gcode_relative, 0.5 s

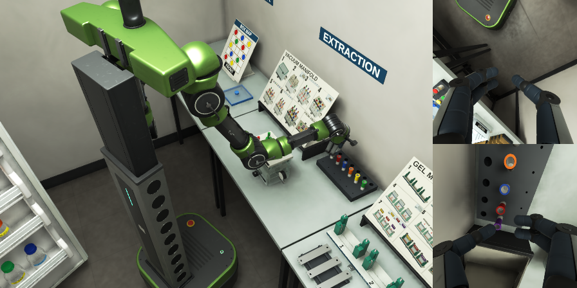R 635 -436 916, 9 0 -100, -100 2 -9, 27, tips 0 -23 128, 12 22 130, -12 22 130. L 203 481 946, 7 -12 -99, -50 86 -14, 22, tips 0 20 146, 12 -19 146, -12 -18 146. Base. Camera -482 -950 2148, 45 54 -71, 72 -69 -7

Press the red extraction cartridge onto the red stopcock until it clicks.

T1 G91 G1 X7.3 Y-5.8 Z-7.6 A0.4 B-0.6 C-1.4 S26.5
T1 M100 (thumb) 0.0 -4.0 3.1
T1 M100 (index) 0.0 3.2 2.2
T1 M100 (middle) 0.0 3.4 2.2
T2 G91 G1 X0.0 Y0.0 Z0.0 A0.0 B0.0 C0.0 S22.3
